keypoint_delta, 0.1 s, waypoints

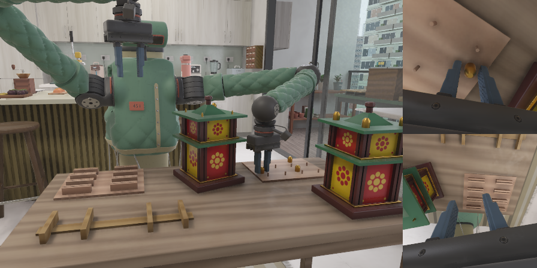R -181 7 747, 0 100 0, -87 0 -49, 40. L 211 332 936, 0 100 0, -87 0 -49, 28. Camera 1115, 0 22 98, 100 -1 0

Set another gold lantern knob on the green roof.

R500500500500500499499499500 L499500500524500513476500486
